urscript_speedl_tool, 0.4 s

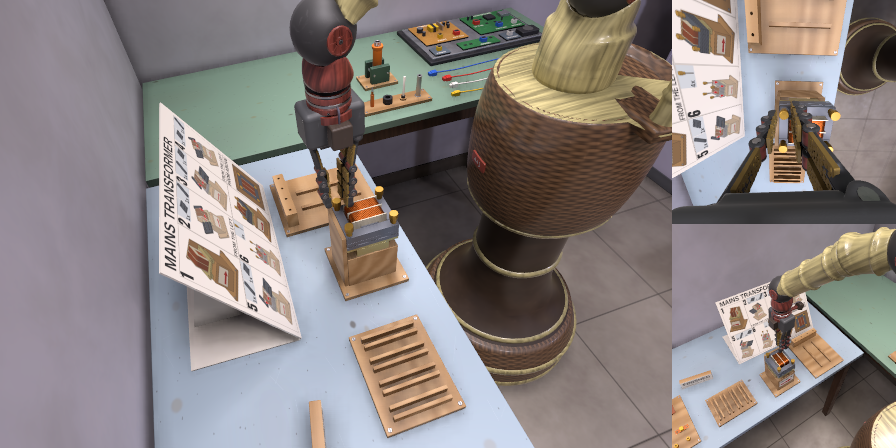R -28 496 528, 0 100 0, 92 0 38, 21. Base. Camera 680, -4 73 68, 100 6 0

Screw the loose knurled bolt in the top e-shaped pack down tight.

speedl(in_tool([-0.001, 0.002, 0.004, 0.00, 0.00, -2.19]), a=5)
rq_move(215)
set_base([0.000, 0.000, 0.000])
